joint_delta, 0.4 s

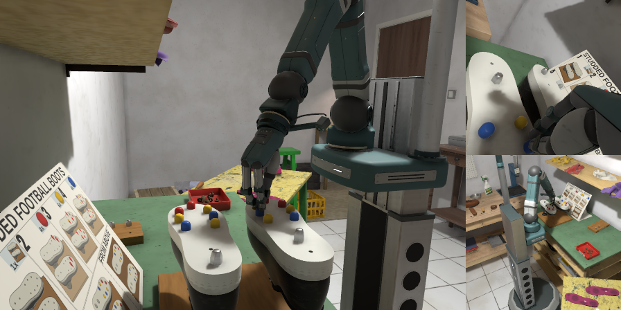R joints -38 17 124 2 0, 445 320 207, 1 1 -100, 79 61 1, 0, tips 15 40 124, 23 50 125, 6 48 124. Torso joints 714. Base. Camera 638 882 409, -24 -95 -19, -97 24 1

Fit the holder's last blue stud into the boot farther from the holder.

R500479499528501501t500507498i499498499m500497499 T499 B500500500
